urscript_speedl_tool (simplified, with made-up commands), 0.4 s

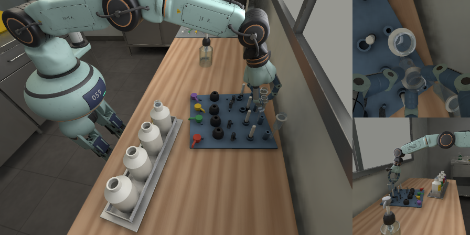R 264 426 458, 33 94 -4, 42 -19 -89, 25, tips 0 -18 147, 19 11 146, -19 11 146. Base. Camera 556, -7 73 68, 100 10 0

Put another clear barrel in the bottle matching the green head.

speedl(in_tool([0.000, 0.000, 0.000, 0.00, 0.00, 0.00]), a=5)
rq_move(249)
set_thumb([0.000, 0.010, -0.005])
set_index([-0.011, -0.008, -0.005])
set_middle([0.008, -0.004, -0.004])
set_base([0.000, 0.000, 0.000])
